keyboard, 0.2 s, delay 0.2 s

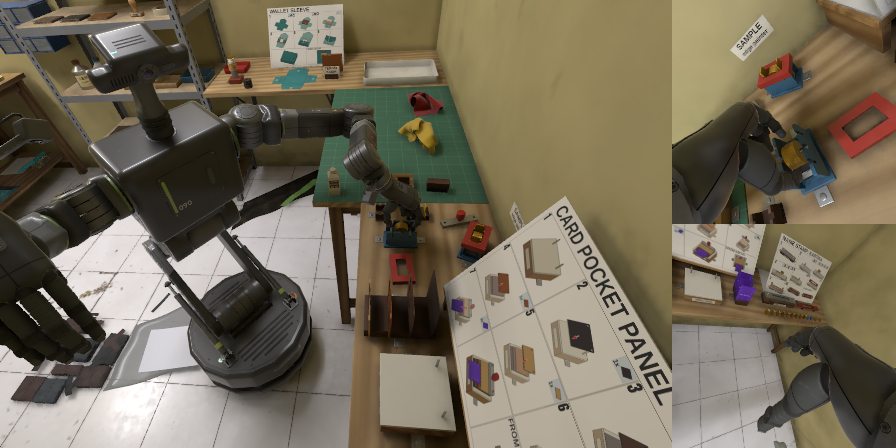R -343 336 215, 0 100 0, 74 1 -68, 96, tips 15 -12 123, 21 106 124, 4 106 125, -13 107 122, -28 104 102. L 132 646 632, 0 100 2, -100 0 9, 33, tips 15 -14 124, 15 -80 125, 7 -44 70, -10 -40 62, -22 -39 56. Base. Camera 710, -5 71 71, 100 7 0

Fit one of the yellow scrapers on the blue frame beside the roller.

R> a1 L> d16 r1 w37 k1 x21 thumb 0 -7 0 index 0 7 0
